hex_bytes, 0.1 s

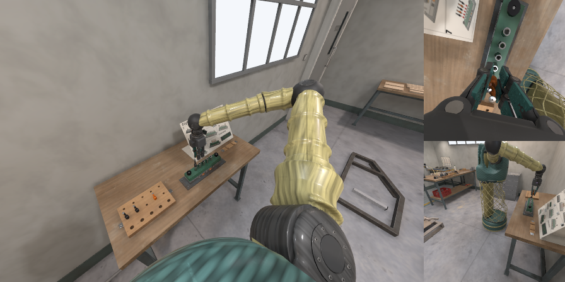R -77 614 601, 1 100 -1, 68 -1 -73, 16. Base. Camera 1607, 0 64 77, 100 0 0

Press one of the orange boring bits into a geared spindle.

80280284C800800800FFF800800800
